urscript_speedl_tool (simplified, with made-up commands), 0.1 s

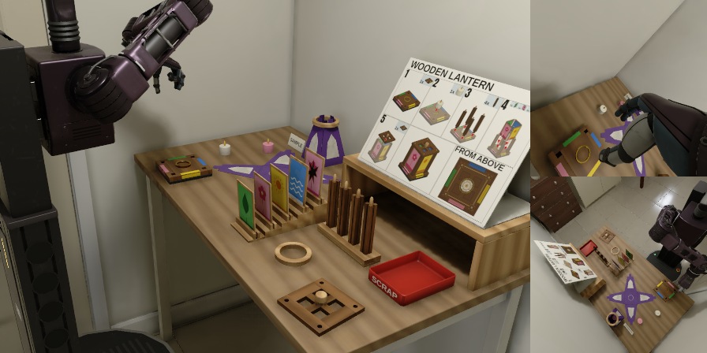R -286 443 1564, -1 100 0, 73 1 68, 56, tips 13 5 105, 20 73 106, 5 74 105, -9 34 55, -18 33 50. Base. Camera 1512, 1 42 91, 100 -1 0

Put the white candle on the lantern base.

speedl(in_tool([-0.011, 0.164, 0.155, -0.03, -0.01, -0.23]), a=5)
rq_move(76)
set_thumb([0.000, 0.000, 0.000])
set_index([0.000, 0.000, 0.000])
set_middle([0.000, 0.000, 0.000])
set_ring([0.000, 0.000, 0.000])
set_little([-0.003, 0.001, 0.012])
set_base([0.000, 0.000, 0.00])
